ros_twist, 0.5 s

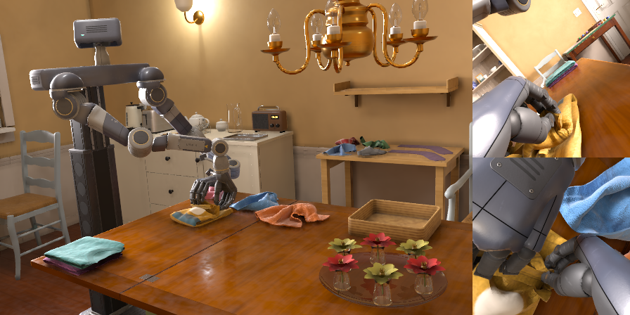R 485 122 809, -4 -58 -81, 10 81 -58, 0, tips 19 48 124, 25 61 125, 7 56 127, -13 52 122, -28 54 109. L 370 123 811, -5 -61 -79, 8 79 -61, 0, tips 12 -53 118, 23 -56 124, 4 -61 126, -12 -53 122, -28 -55 109. Base. Camera 1687 -1253 1362, -61 77 -19, 79 61 -7

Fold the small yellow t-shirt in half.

right_twist: {linear: {x: 0.000, y: 0.000, z: 0.000}, angular: {x: 0.00, y: 0.00, z: 0.00}}
right_gripper: {position: 0.046}
right_thumb: {thumb_x: -0.011, thumb_y: -0.124, thumb_z: 0.041}
right_index: {index_x: 0.002, index_y: 0.064, index_z: 0.015}
right_middle: {middle_x: -0.003, middle_y: 0.066, middle_z: 0.011}
right_ring: {ring_x: 0.000, ring_y: 0.040, ring_z: 0.000}
right_little: {little_x: 0.003, little_y: 0.040, little_z: -0.002}
left_twist: {linear: {x: 0.000, y: 0.001, z: -0.001}, angular: {x: 0.00, y: 0.00, z: 0.00}}
left_gripper: {position: 0.045}
left_thumb: {thumb_x: -0.008, thumb_y: 0.109, thumb_z: 0.036}
left_index: {index_x: 0.003, index_y: -0.070, index_z: 0.016}
left_middle: {middle_x: -0.002, middle_y: -0.049, middle_z: 0.008}
left_ring: {ring_x: 0.000, ring_y: -0.037, ring_z: 0.000}
left_little: {little_x: 0.001, little_y: -0.037, little_z: 0.000}
cmd_vel: {linear: {x: 0.000, y: 0.000}, angular: {z: 0.000}}
